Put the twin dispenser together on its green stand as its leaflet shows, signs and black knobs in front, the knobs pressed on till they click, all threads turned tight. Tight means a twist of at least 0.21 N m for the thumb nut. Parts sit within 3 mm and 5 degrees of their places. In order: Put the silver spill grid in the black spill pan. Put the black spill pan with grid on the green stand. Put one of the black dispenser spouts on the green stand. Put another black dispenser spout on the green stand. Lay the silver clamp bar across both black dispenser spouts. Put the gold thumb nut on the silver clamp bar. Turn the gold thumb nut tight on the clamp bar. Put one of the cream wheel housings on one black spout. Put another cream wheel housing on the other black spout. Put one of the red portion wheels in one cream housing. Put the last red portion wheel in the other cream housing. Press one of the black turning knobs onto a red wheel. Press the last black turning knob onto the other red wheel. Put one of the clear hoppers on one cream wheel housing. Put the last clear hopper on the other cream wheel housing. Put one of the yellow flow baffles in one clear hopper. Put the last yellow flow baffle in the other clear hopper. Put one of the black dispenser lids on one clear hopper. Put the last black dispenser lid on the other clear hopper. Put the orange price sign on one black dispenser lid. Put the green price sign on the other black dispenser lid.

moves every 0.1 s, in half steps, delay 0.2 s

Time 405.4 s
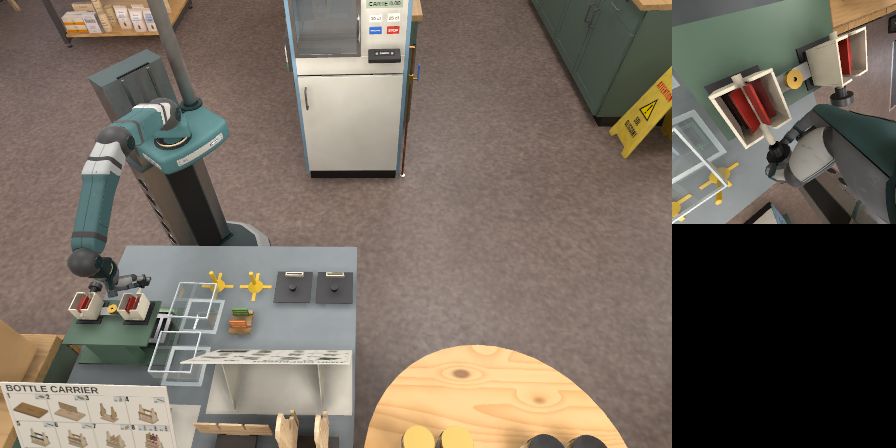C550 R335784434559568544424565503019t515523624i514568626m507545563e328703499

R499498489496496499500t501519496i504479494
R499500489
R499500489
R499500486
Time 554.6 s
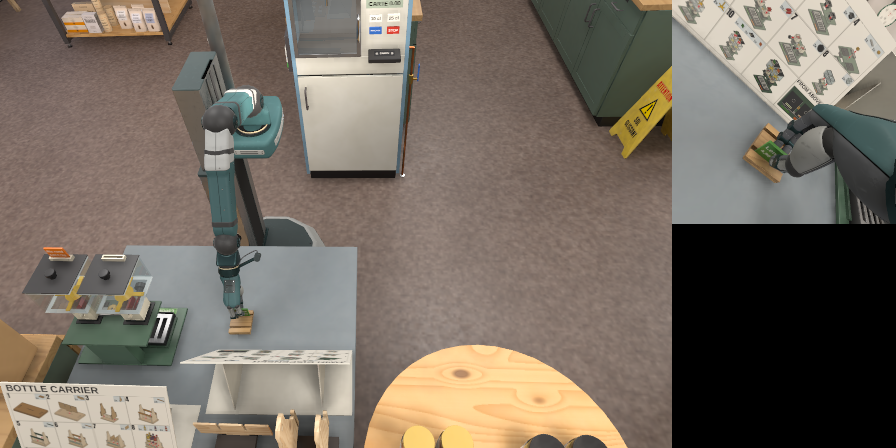C550 R403820428500600500498500400006t515536624i524557626m506557625e401700514

Rt500503499i500498499m500499499
Rt500507497i499498498m500498498
Rt501511496i499497498m499496497
Rt501511496i499496498
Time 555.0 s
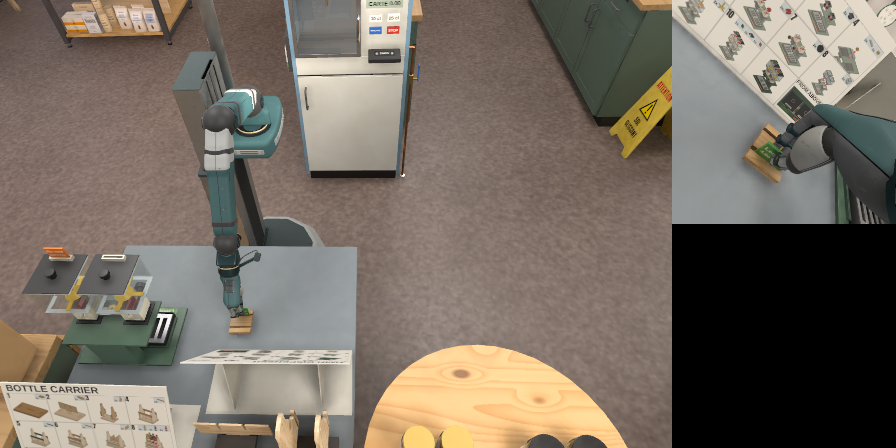C550 R403820428500600500498500400002t515537625i524554626m507555626e401700514

Ri499495498m499495497
Rm500495498
hold
hold
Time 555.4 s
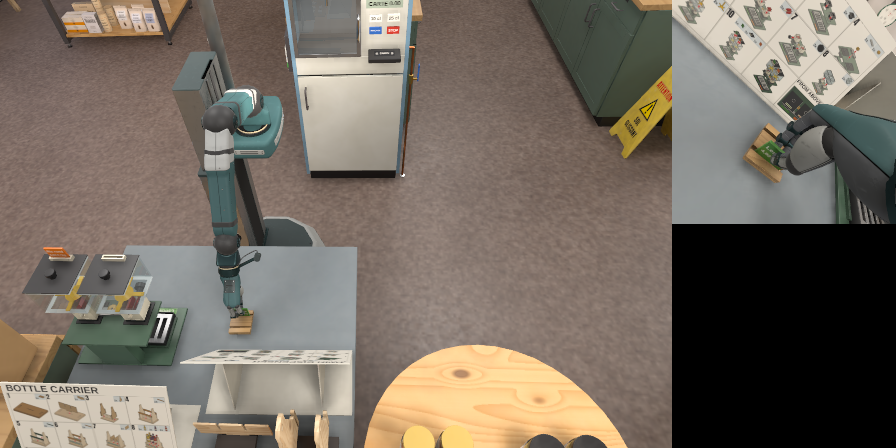C550 R403820428500600500498500400001t515539624i524555625m506555625e401700514

R498470499
R498446499500498500500
R498454499
hold
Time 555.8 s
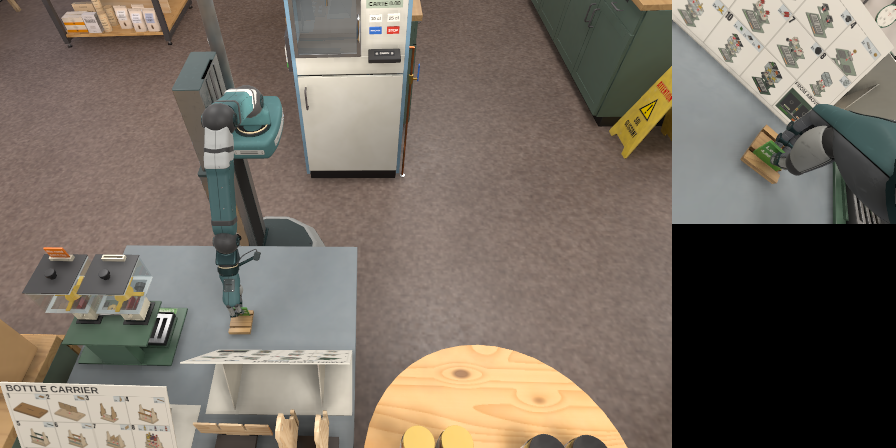C550 R403816428499600500498500400001t515539624i524555625m507555625e401699515

R501500498500500500500
hold
hold
hold
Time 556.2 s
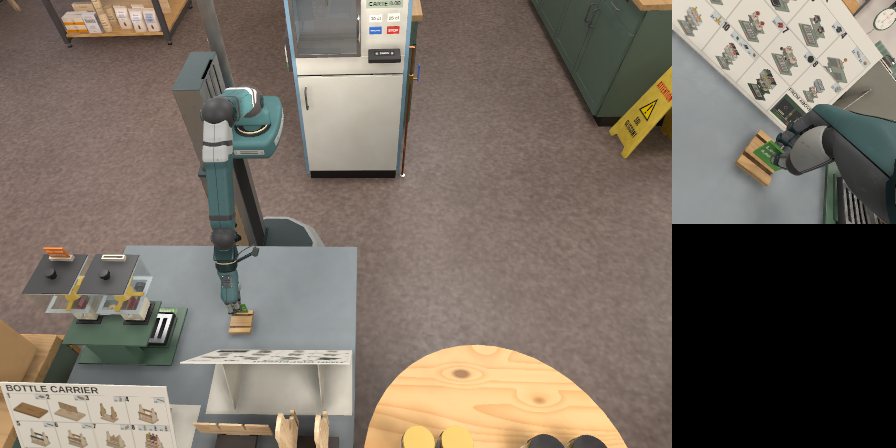C550 R403812428499600500498500400001t515539624i524555625m507555625e401695517

hold
R497454500493498502500
R492410501486498504500
R489384501480498504500
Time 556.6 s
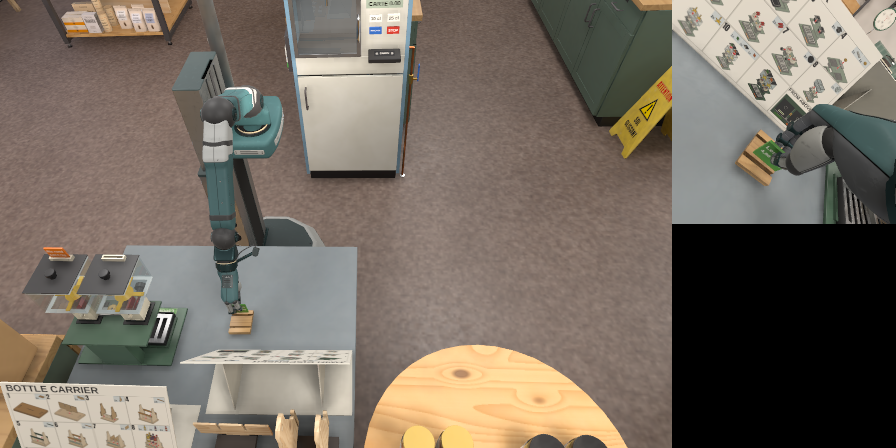C550 R403812428499600500498500400001t515539624i524555625m507555625e401695517

R492388501480498504500
R491390498480498504500
R492390501482498505500
R492388501482498505500
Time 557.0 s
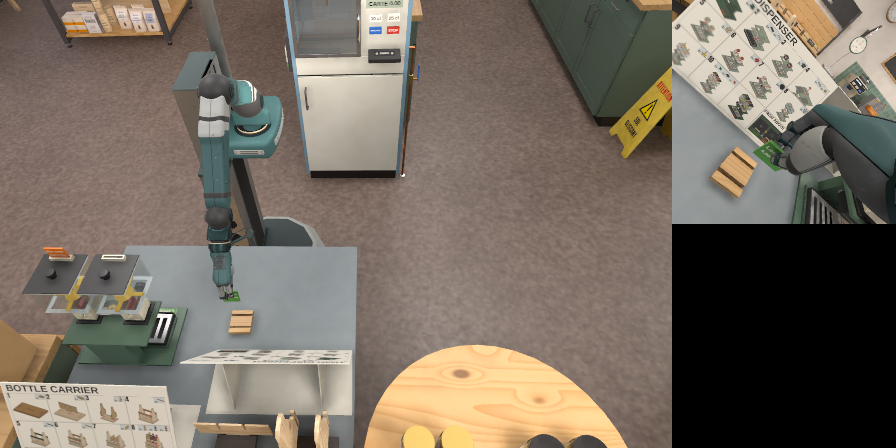C550 R401789427496599486500486401001t515539624i524555625m507555625e401682526

R490390499482498505500
R491390498482498505500
R492390501482498505500
R492390501482498505500
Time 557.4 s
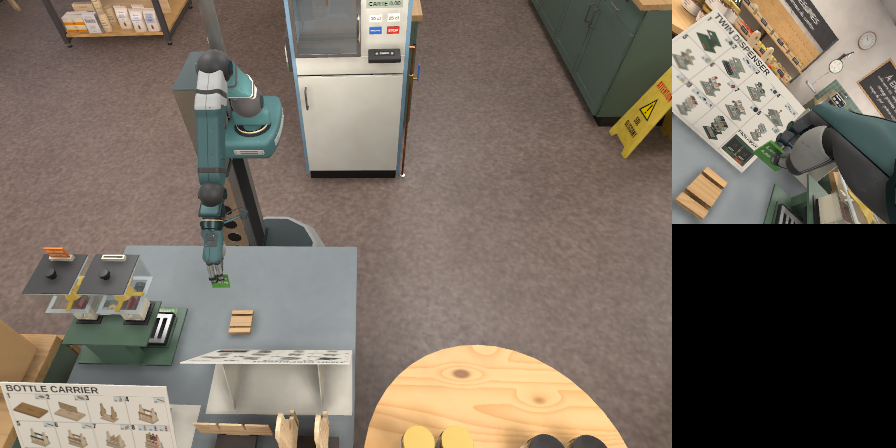C550 R399766427493596472503473404001t515539624i524555625m507555625e401670537

R490390499482498505500
R491392498482498505500
R491392498481498507500
R492390501481498507500
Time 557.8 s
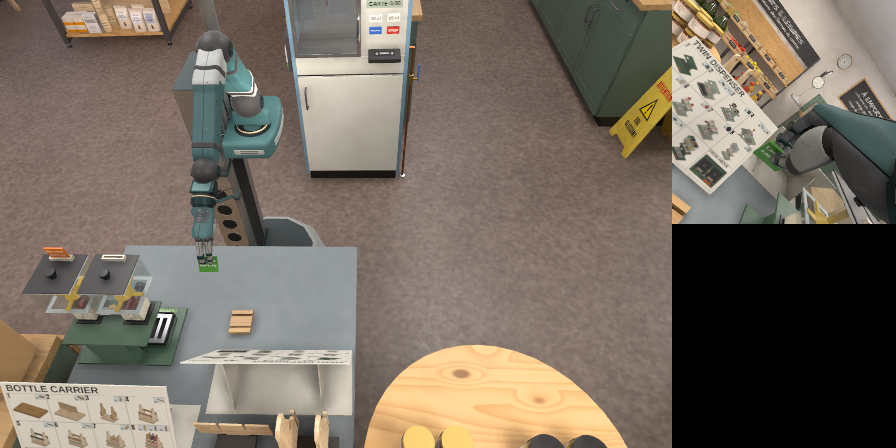C550 R397743426490591460505460408001t515539624i524555625m507555625e401662548

R492398501482500505500
R494434500489500504500
R498474499
hold
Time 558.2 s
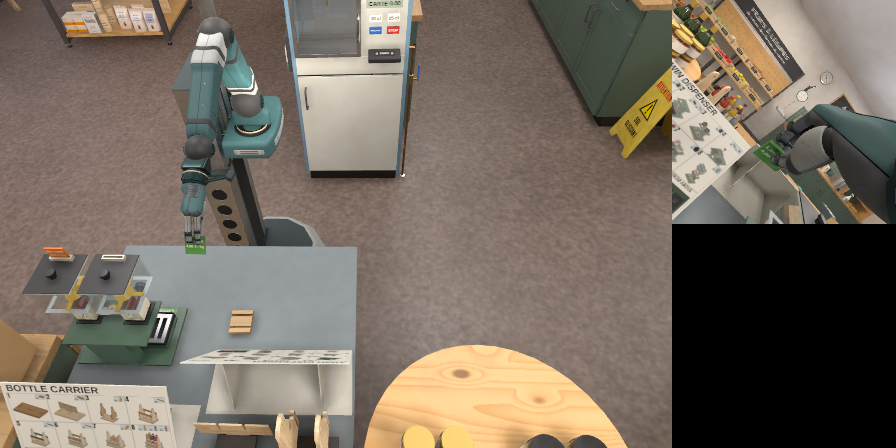C550 R395721426487585448508449414001t515539624i524555625m507555625e401658558

Rm499494497
hold
B493500500
B481500500
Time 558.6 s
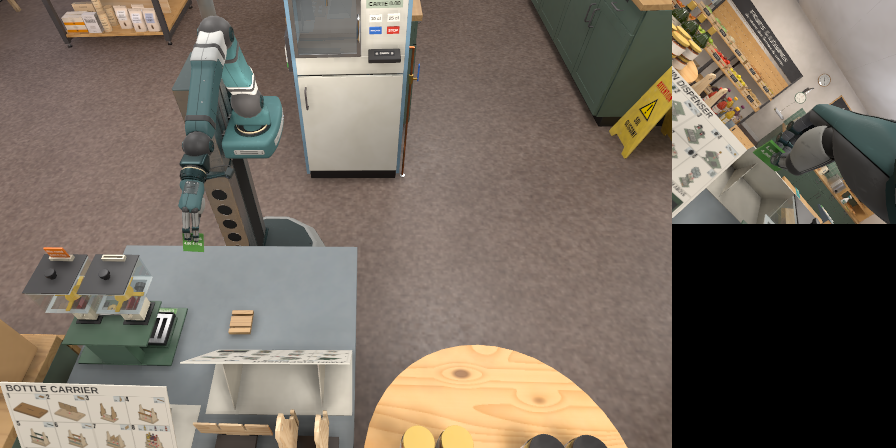C550 R395720426486584448508449415001t515539624i524555625m506555625e401657559

R494500500 B467500501
R492500501 B455500502
B445500503
B438500503
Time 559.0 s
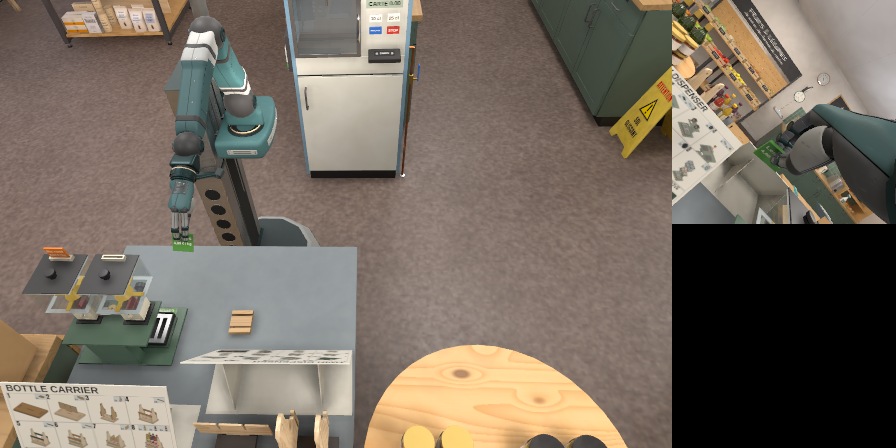C550 R386720426486584448508449415000t515539624i524555625m506554625e395657560

B435500503
B435500503
B438500503
B445500502
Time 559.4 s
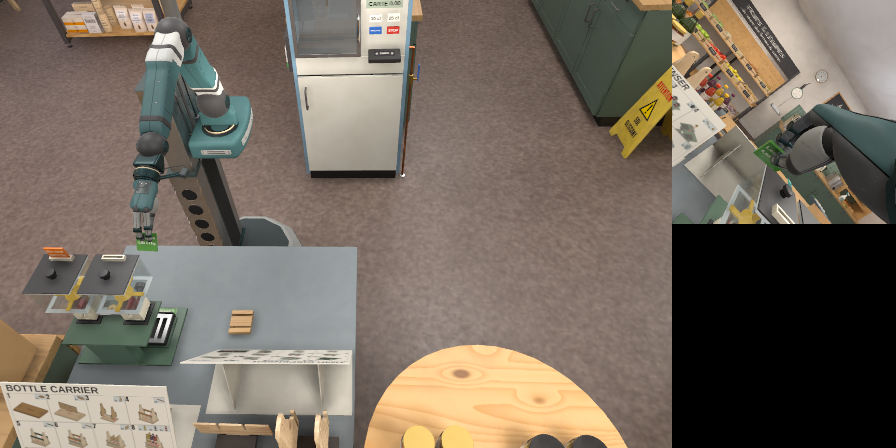C550 R361720427487584448509449415001t515539624i524555625m506554625e371657561

B455500502
B468500501
B481500501
hold
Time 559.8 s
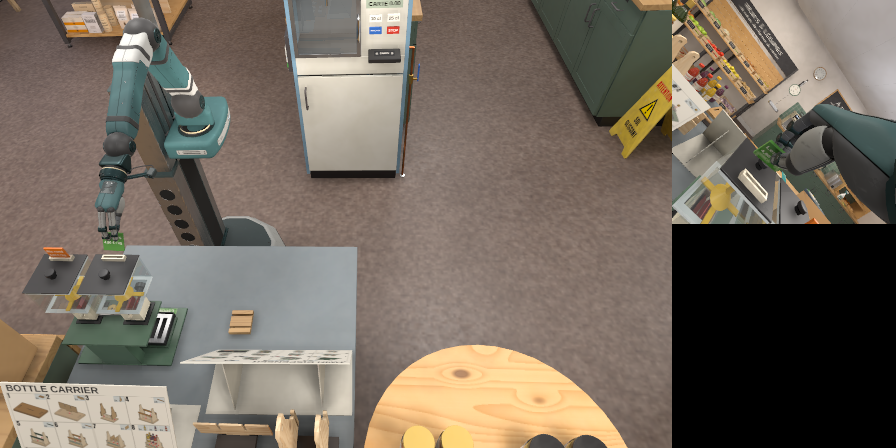C550 R341720428487584448509449415001t515539624i524555625m506554625e348657562

hold
hold
hold
hold
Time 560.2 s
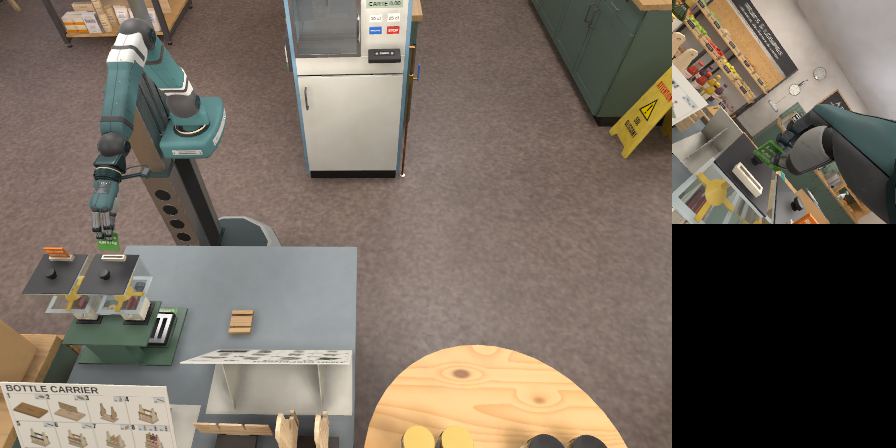C550 R339720428487584448510449415001t515539624i524555625m506554625e343657562

hold
hold
R493526502499500502500
R486548501497502503500
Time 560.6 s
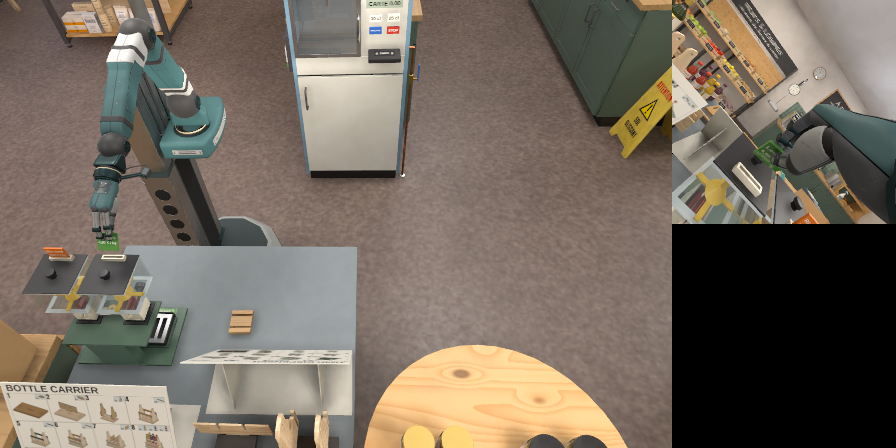C550 R339720428487584448509449415001t515539624i524555625m506554625e343657562

R489540501
hold
hold
hold
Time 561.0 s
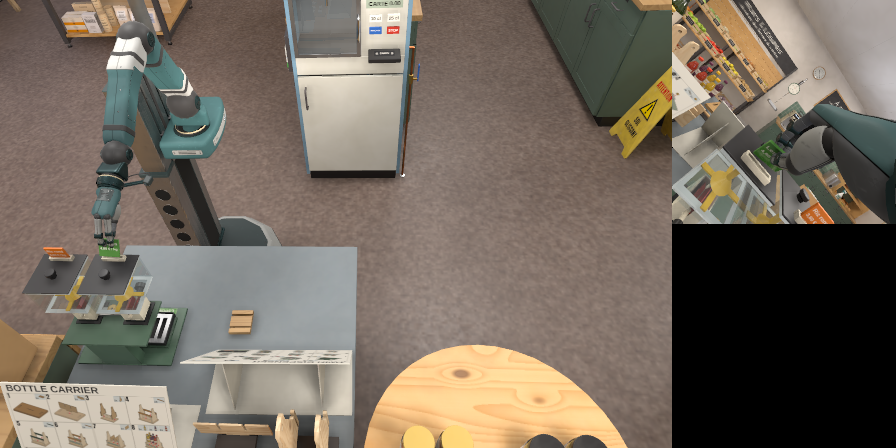C550 R337727428486584447509448415001t515539624i524555625m506554625e343658560

hold
hold
R500500500
hold
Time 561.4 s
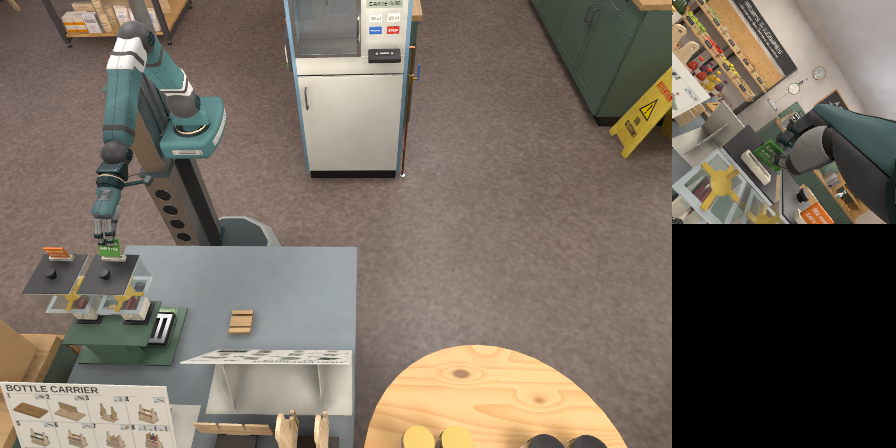C550 R337727428486584447509448415001t515539624i524555625m506554625e343658560

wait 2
R502504501502500501500
R503508500
R503510503
R502508504500500500500
R502504504
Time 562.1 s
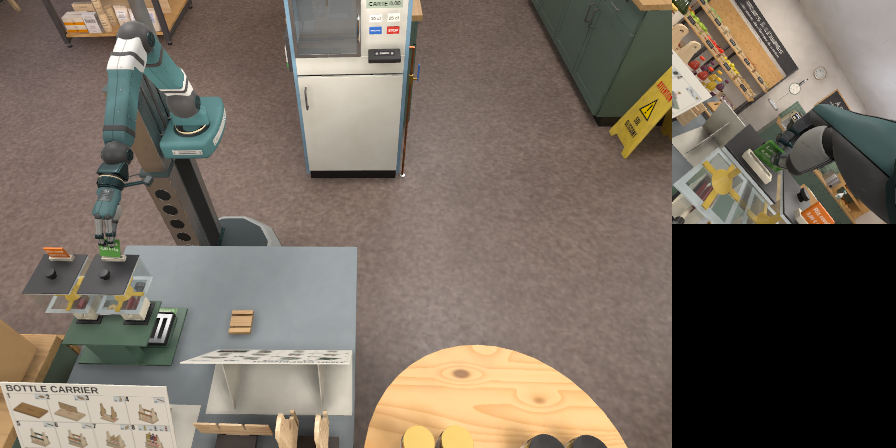C550 R337728428485584447510448415001t515539624i524555625m506554625e343658559

R504502501
R503502500500502494500
R499504502499506486500
R494504500499508483500
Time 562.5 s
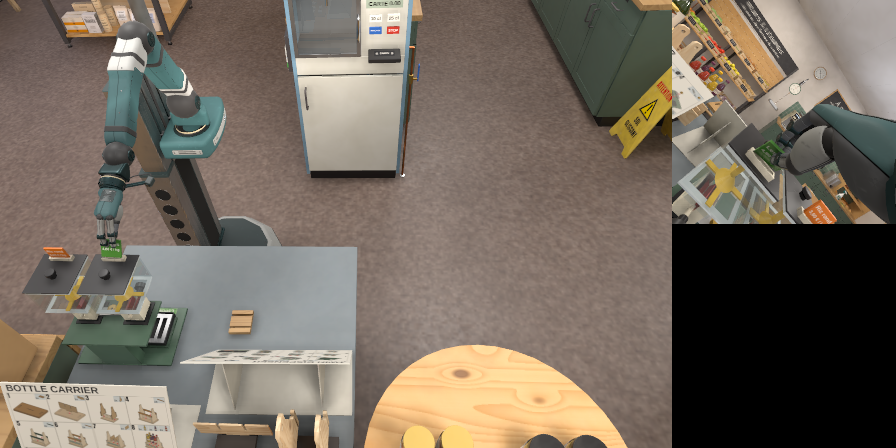C550 R337729429486584447510448415000t515539624i524555625m506554625e343658559

R494504500502508486500
R495502493515504489500
R498498485529502494500
R499498480538500496500
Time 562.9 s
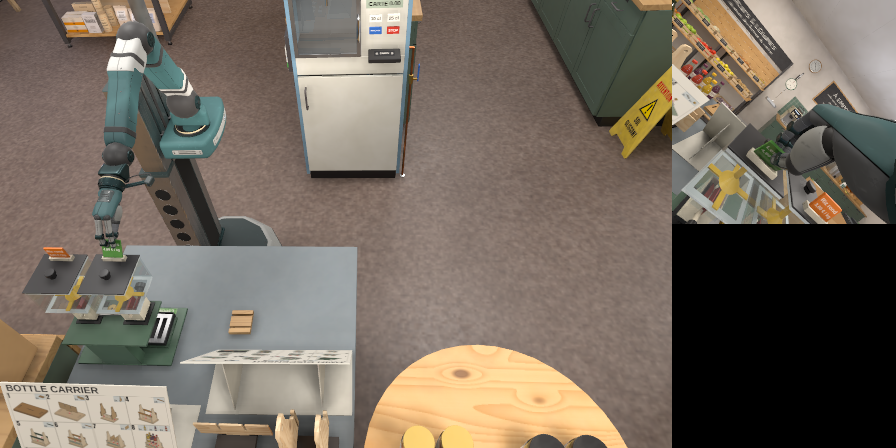C550 R337729429492585448501448415000t515539624i524555625m506554625e342658559

R499498480540500497500
R497500482538500499500
R497502482535500499500
R499506480535500499500
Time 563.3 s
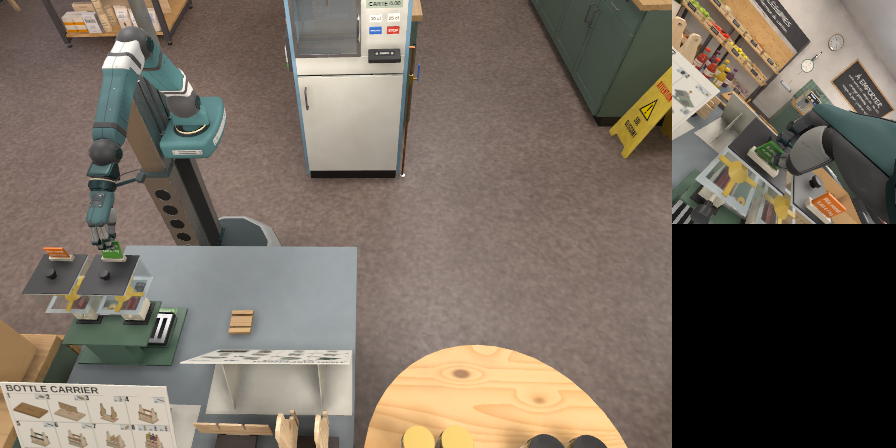C550 R336728427494595469498469405000t515539624i524554625m506554625e342661555

R499508480533500499500
R498512487521500500500
R500514494508500499500
R498512499
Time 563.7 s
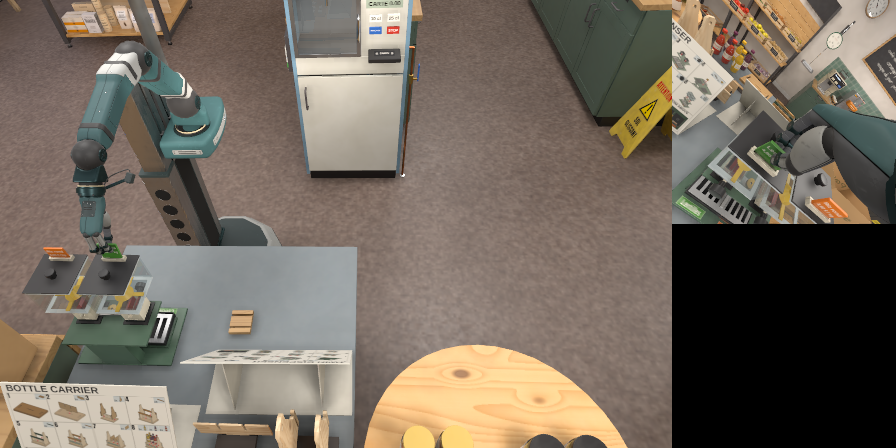C550 R336728425495599490498490400000t515539624i524554625m506554624e341667544

R497508500
hold
Rm500496499
hold
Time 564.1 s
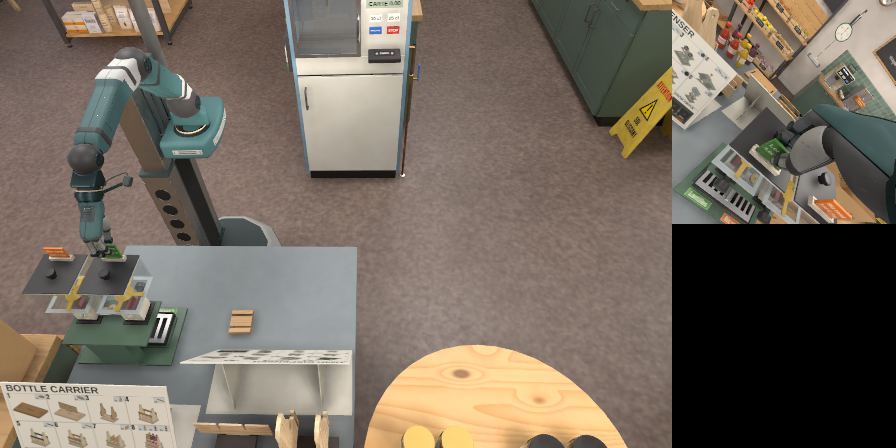C550 R336730424496600497498497400000t515539624i524554625m506554625e341669542

hold
R500496497
R500488497
hold
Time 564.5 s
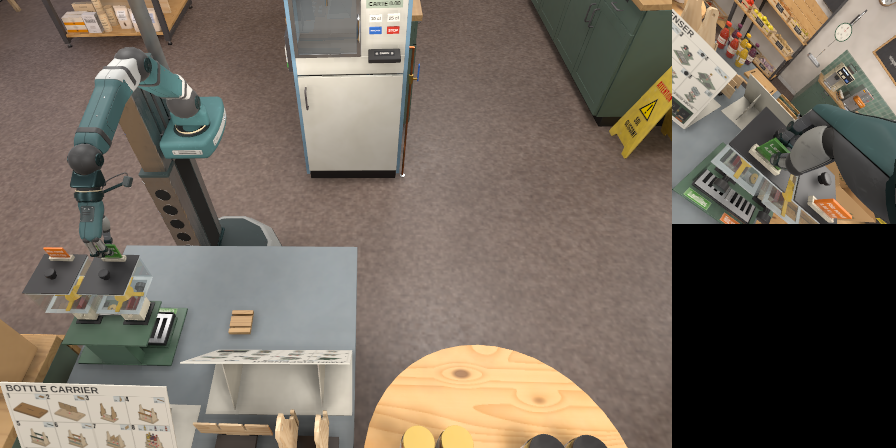C550 R336730424496600497498497400000t516539624i524554625m506554625e341669542

hold
hold
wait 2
R501500508485500502500
R501502514469500502500
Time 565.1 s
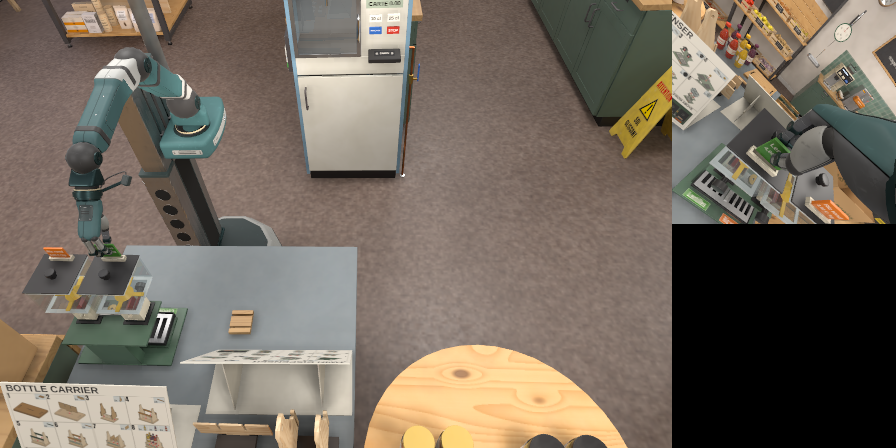C550 R336729424496600497498497400001t515539624i524554625m506554625e341669542

R501502520462500504500
R503504518462500504500
R502508515463500502500
R501508514465500504500
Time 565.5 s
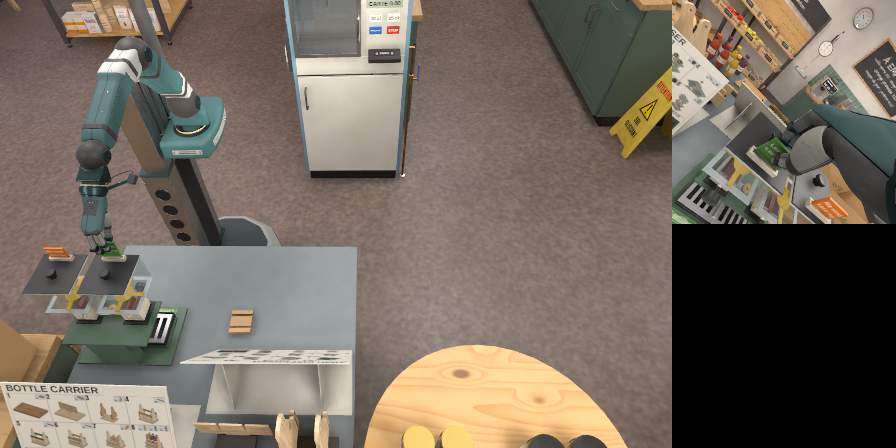C550 R336729425494598480499480402001t515539624i524554625m506554625e342663550

R501506514468500503500
R501506511472500502500
R502508507483500501500
hold
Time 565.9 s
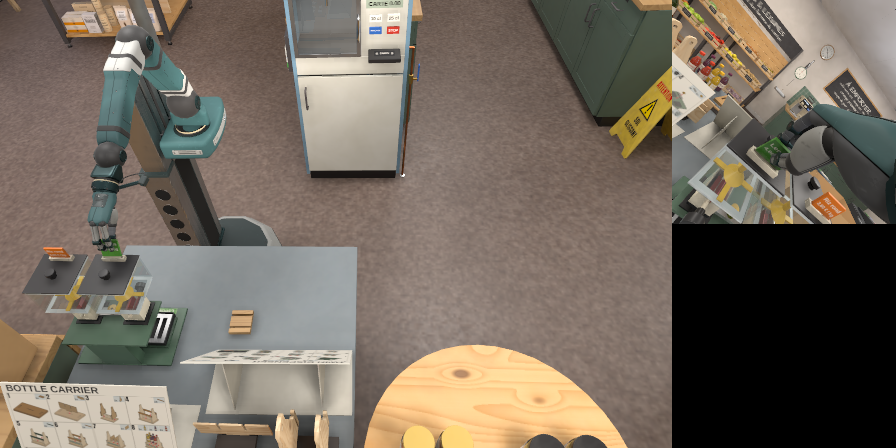C550 R336730428492589456500456410001t515539624i524554625m506554625e342659557

R500504500498500499500
R500504500
R500504500501500498500
R500502500507500498500
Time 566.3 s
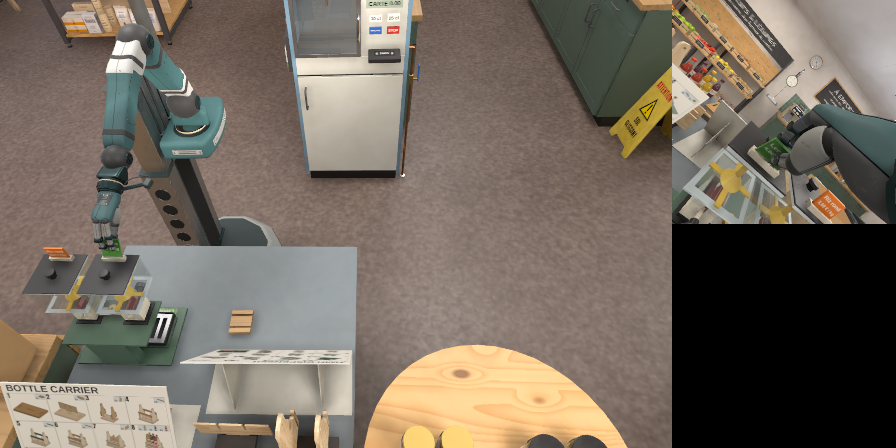C550 R336731428492586449500449414001t515539624i524554625m506554625e342659558

R500500494517500499500
R499498489528500498500
R498498485535500499500
R498498485538500499500
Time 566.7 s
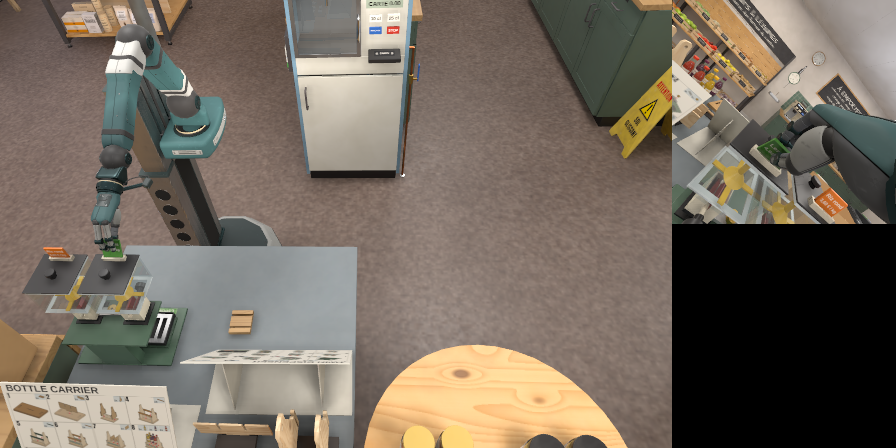C550 R336731428493588453499453412001t516539624i524554625m506554625e342659557

R499498486537500498500
R500500484535500496500
R499502486532500497500
R499502489528500498500
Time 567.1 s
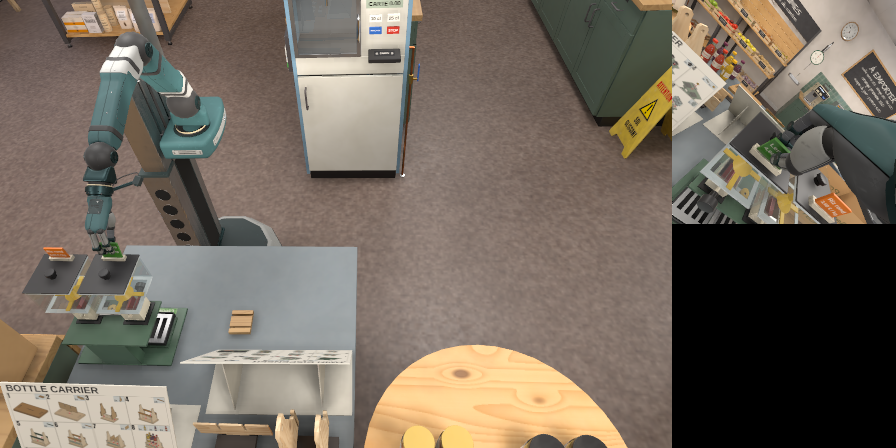C550 R336731426494597478499477403001t516539624i524554625m506554625e342663551

R498504493517500499500
R500504497t500510497m500495497
R498504499
R497504500
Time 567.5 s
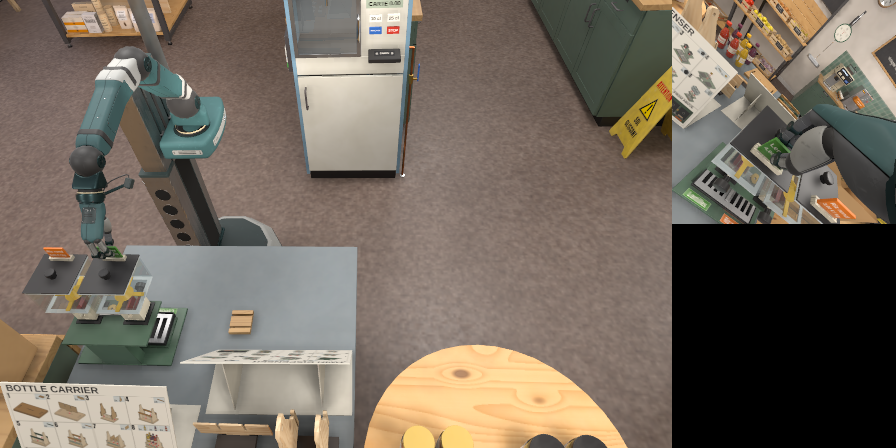C550 R336732424495600496499496400001t516539624i524554625m506554625e341668542

hold
hold
hold
Rt500505499i499498500m500498499
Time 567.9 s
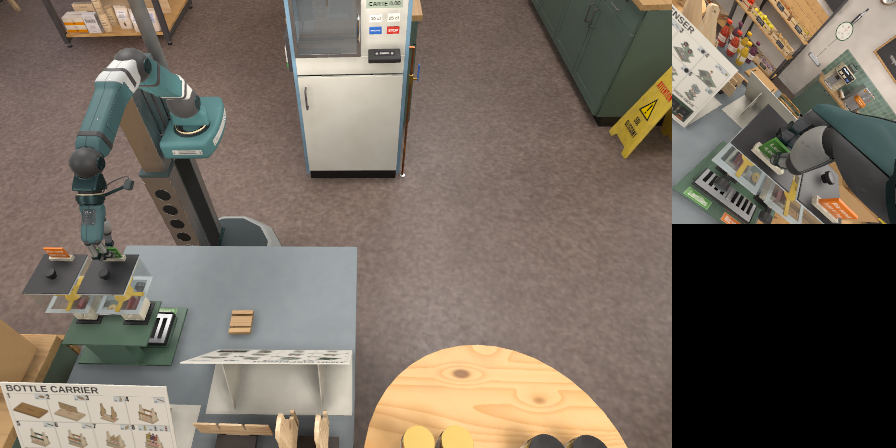C550 R335733424495600497498497400001t515539624i524554625m507554625e341669542

Rt500499500i500499500m500499500
Rt500498500i500502500m500502500
Rt500496500i500504500m500504500
Rt500495500i500506500m500507500
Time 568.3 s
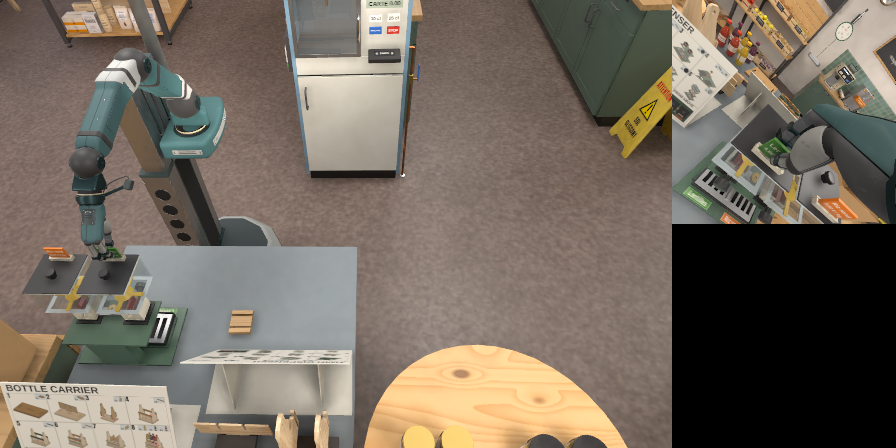C550 R335733424495600497498497400002t515538625i524555626m507555625e341669542

hold
Rt500498500m500503500
hold
R500482500
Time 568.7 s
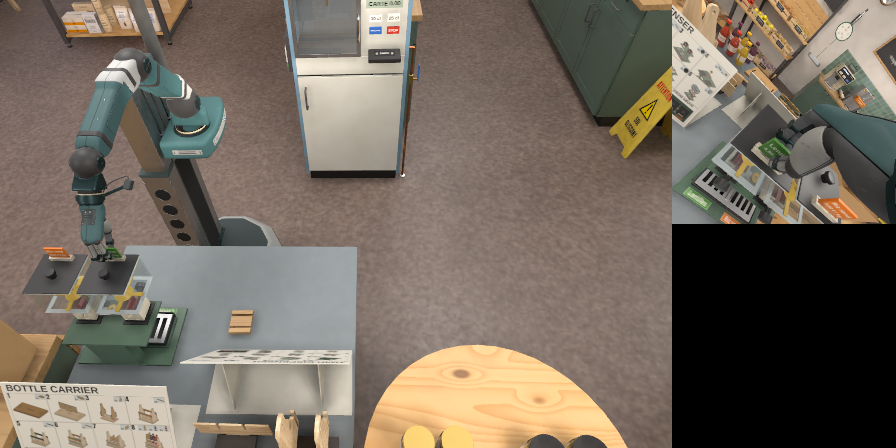C550 R335733424495600497498497400013t515533625i524560625m507561625e341669542

R500450500
R492434515
R480444541500504500500
R466466566500506500500
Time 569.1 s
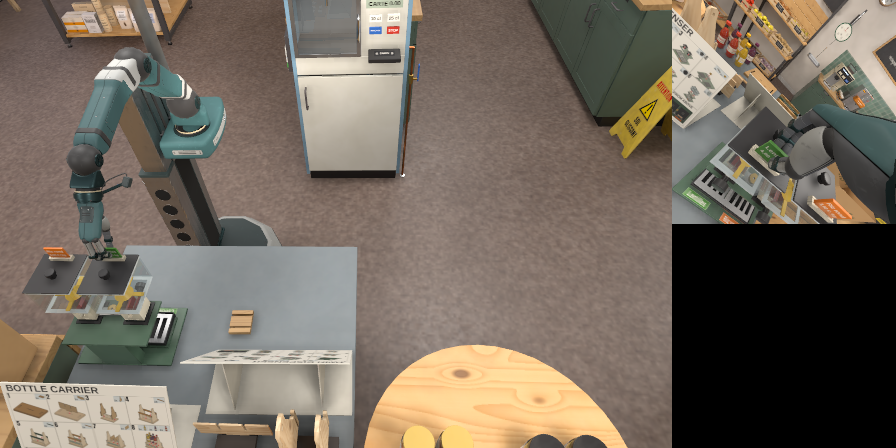C550 R335729424495600497498497400014t515532625i524561625m507561625e341668543

R457482582500510500500
R453490587500510500500
R452494588503510500500
R450496590503512500500
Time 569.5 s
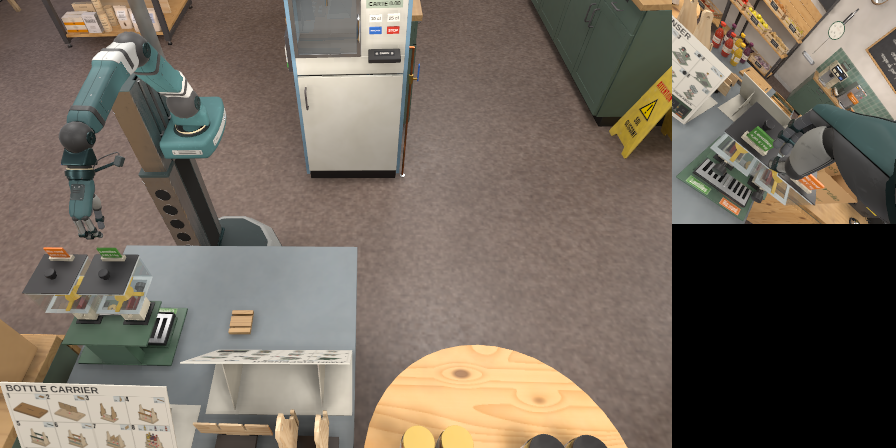C550 R329720436495600496494496400014t515532625i524561625m507561625e340661554

R450496590500512500500
R450494590500512500500
R450494590503514500500
R459496571503512500500
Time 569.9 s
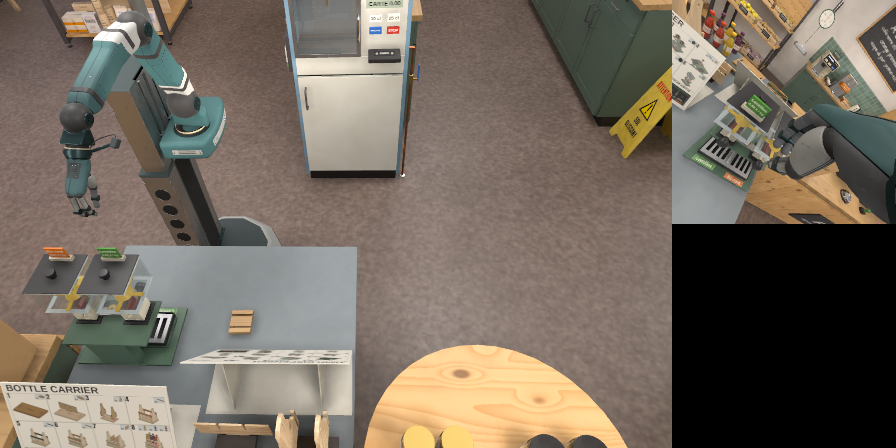C550 R320719454495600496486496401014t515532625i524561625m507561625e340654571

R477498536
hold
hold
R497500500
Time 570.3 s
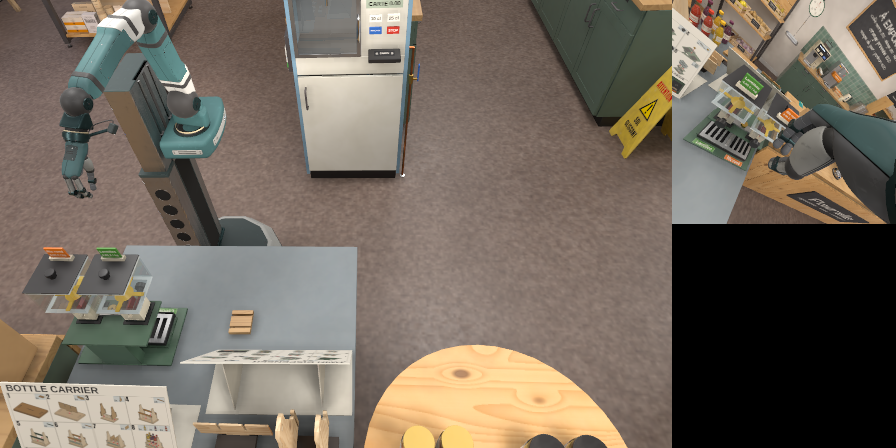C550 R313718468495600497479496402014t515532625i524561625m507561625e341652582

hold
hold
hold
R499538486486500504500t500506500i500495500m500495500
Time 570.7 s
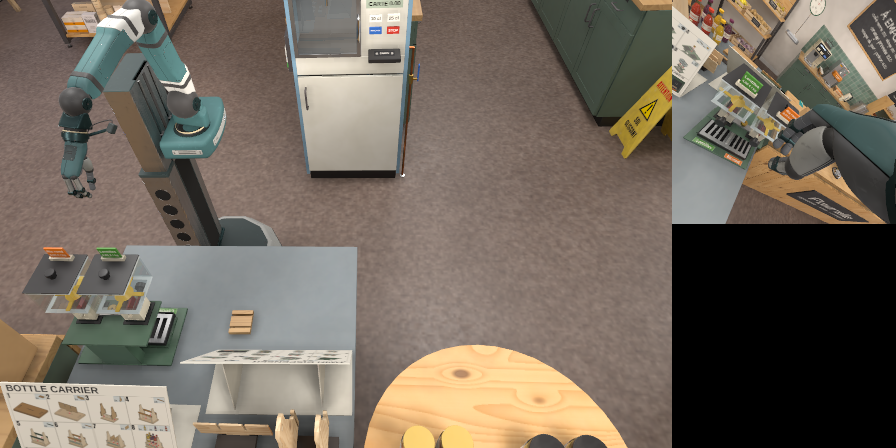C550 R312718468495600498479497402014t515532625i524561625m507561625e341652582

R500576473471500506500
R501596466464500508500t500506500i500495500m500495500
R499596465464500508500t500506500i500494500m500495500
R501596466464500508500t500505500i500495500m500495500
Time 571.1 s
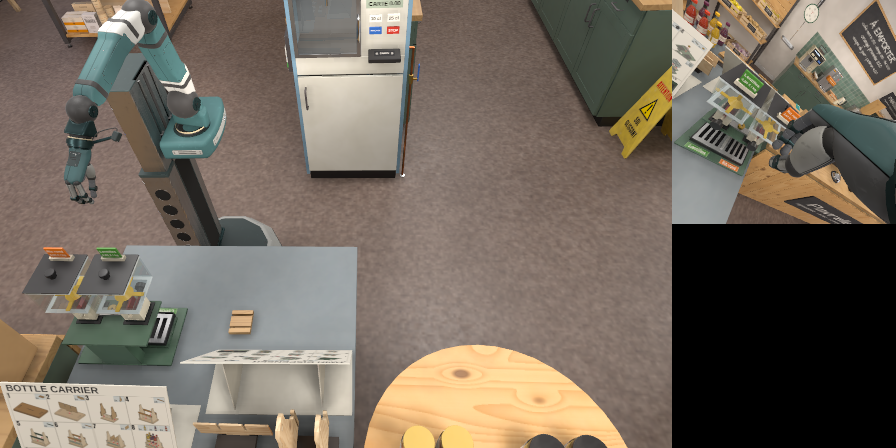C550 R312726465492599488479487403006t515536625i524558626m507558625e341652581

R501596466462500507500t500502500i500497500m500499500
R501596466461500508500t500506498i499497499m499498499
R501598466461500508500t501510497i499495498m499496498
R501598466462500507500t501511496i499495498m499495498
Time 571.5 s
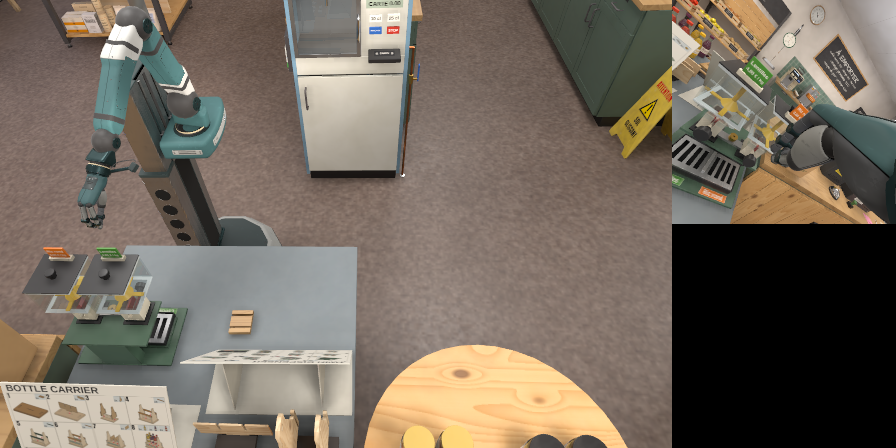C550 R312745457487592464480462410000t515541625i524552626m507553626e338654571

R501598466462500507500t500503499i500498499m500498499
R499598465462500507500
R499596465464500508500
R499584465468498506500
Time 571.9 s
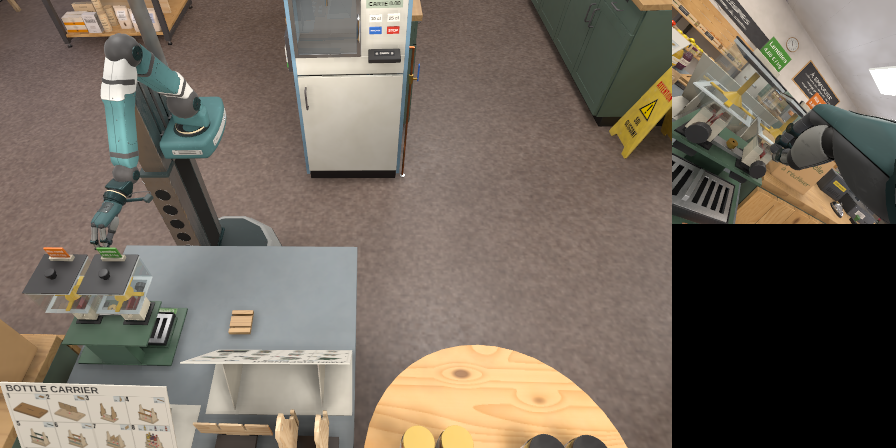C550 R311764449483579441483439423000t515544624i524552625m506552625e333665549

R498566466475500504500
R497544468
R495526466494500500500
R496514465
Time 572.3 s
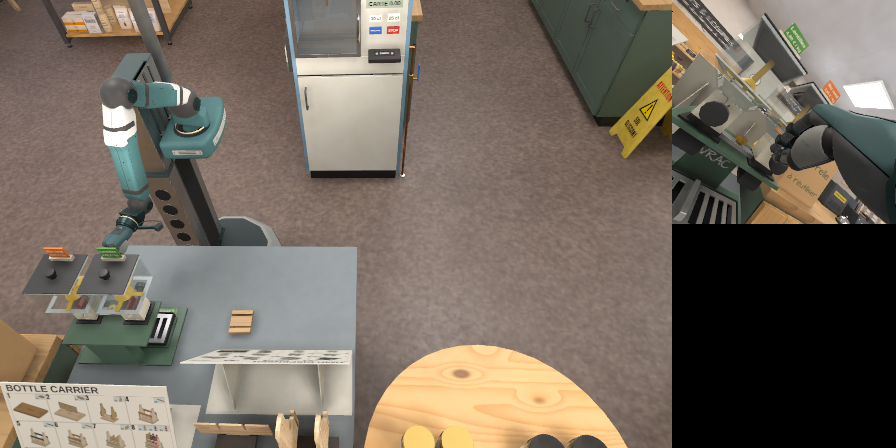C550 R311780441481564425486423438000t515543624i524552625m506552625e328685528

R497510468
R499506480500500500500
hold
hold
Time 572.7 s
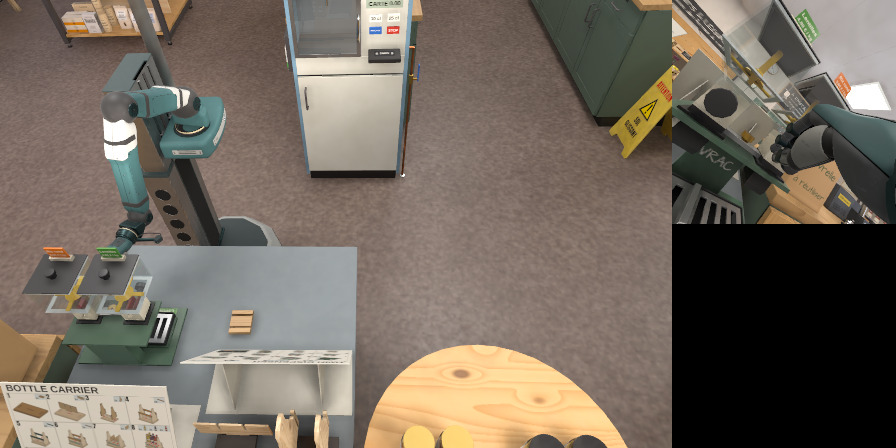C550 R310784434481562424486421440000t515543624i524552625m506552625e328692524

hold
hold
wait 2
R497498497
R497496495
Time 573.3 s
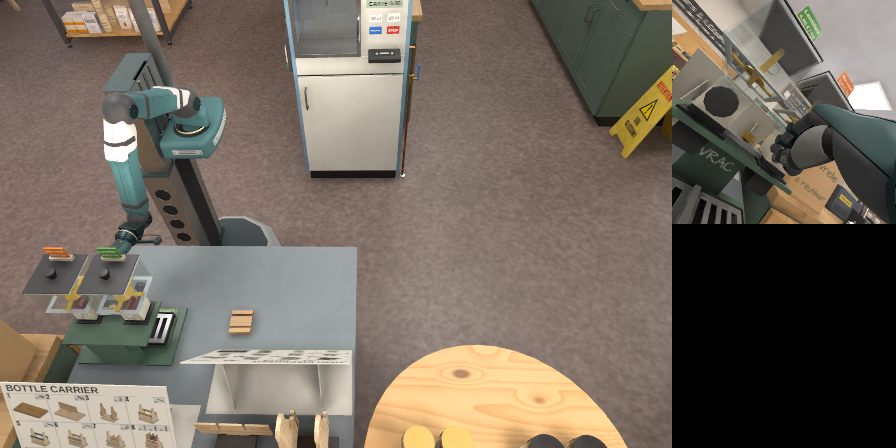C550 R310784433481562424486421440000t515543624i524552625m506552625e328692523

R497496495
R497498497
R494500500
R494500500
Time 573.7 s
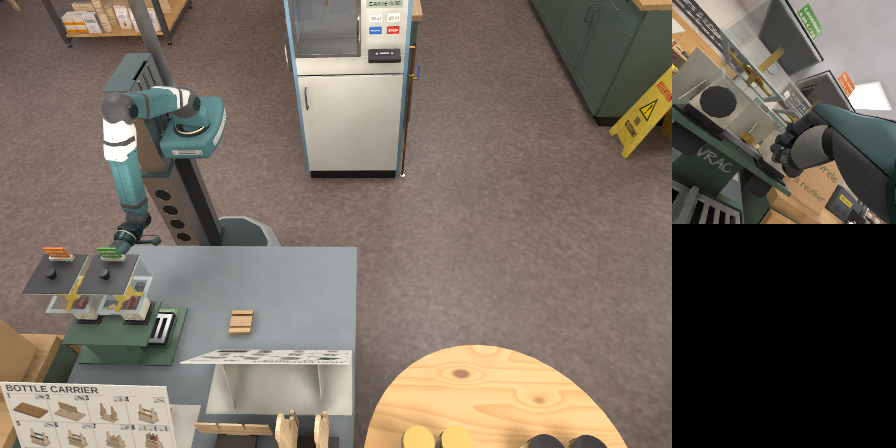C550 R309784432481562424486421440000t515543624i524552625m506552625e328692523

hold
R498500499500500500500
R500500500
hold
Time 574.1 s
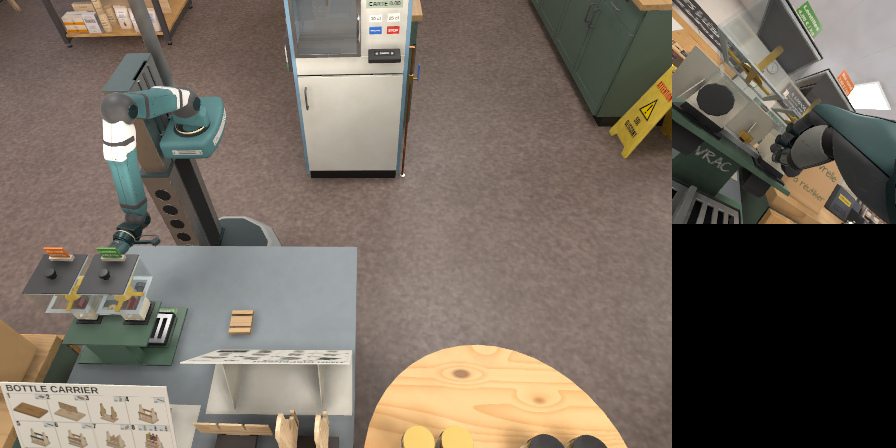C550 R308784432481562424486421440000t515543624i524552625m506552625e327692523

hold
hold
R507498514
R512494529
R513488552
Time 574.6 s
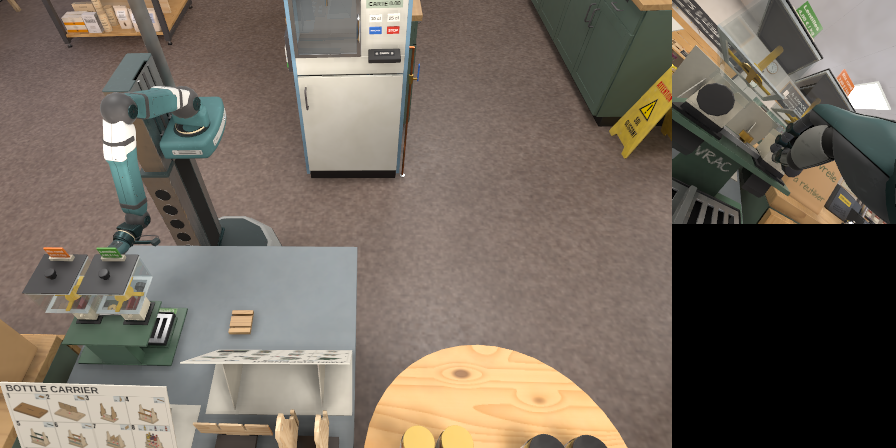C550 R308784432481562424486421440000t515543624i524552625m506552625e327692523

R511482566i499499500m500499500
R511472576t500494501i501507501m501507501
R511460581500502500500t500478502i502520502m501519502
R513454586t500469501i500526501m501529501
